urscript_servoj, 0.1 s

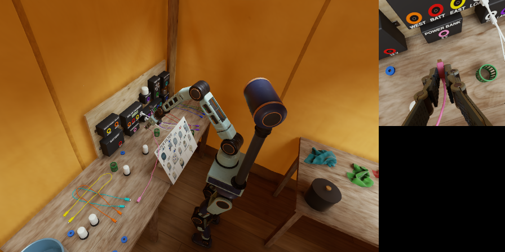R joints 9 41 0 101 13 6 -16, 679 -94 185, 54 -6 -84, -10 -100 1, 12. Torso joints 427. Base. Camera -7 881 1271, 25 -70 -67, -91 -41 9
servoj([0.1489, 0.7072, -0.0040, 1.7662, 0.2312, 0.0963, -0.2830])
rq_move(233)
set_torso([0.427])
set_base([0.000, 0.000, 0.0000])

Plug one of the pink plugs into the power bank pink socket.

servoj([0.2891, 0.8722, 0.1270, 1.6617, 0.1740, 0.0406, -0.3748])
rq_move(255)
set_base([0.000, 0.000, -0.0001])
